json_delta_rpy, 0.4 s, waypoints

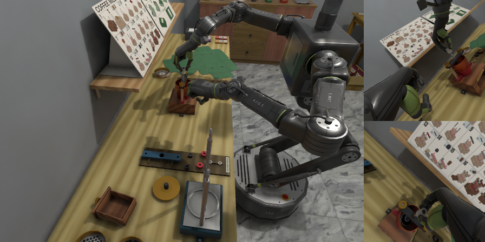R 582 -2 236, -1 2 -100, 99 15 -1, 12, tips 15 32 124, 23 59 125, 5 60 125, -10 43 56, -22 42 51. L 510 213 218, 44 -24 -87, -76 41 -50, 12, tips 17 -27 106, 18 -66 108, 6 -44 74, -10 -40 66, -22 -39 60. Base. Camera 448 977 760, 11 -74 -66, -99 -14 0

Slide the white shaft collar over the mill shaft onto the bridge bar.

{"right": {"position": {"x": -0.4, "y": 0.7, "z": -9.5}, "grip": 0.00, "thumb": {"thumb_x": 1.4, "thumb_y": 15.8, "thumb_z": -5.0}, "index": {"index_x": -1.7, "index_y": -9.4, "index_z": -3.2}, "middle": {"middle_x": 0.1, "middle_y": -6.7, "middle_z": -2.8}, "ring": {"ring_x": -0.3, "ring_y": -0.5, "ring_z": -0.2}, "little": {"little_x": 0.4, "little_y": 0.0, "little_z": -0.1}}, "left": {"index": {"index_x": 0.2, "index_y": 0.1, "index_z": -0.1}, "middle": {"middle_x": 0.0, "middle_y": 0.0, "middle_z": 0.1}, "ring": {"ring_x": -0.1, "ring_y": -0.2, "ring_z": -0.4}, "little": {"little_x": 0.2, "little_y": 0.0, "little_z": 0.1}}, "base": {"forward": -0.1, "left": -0.1, "turn_left": 0.0}}
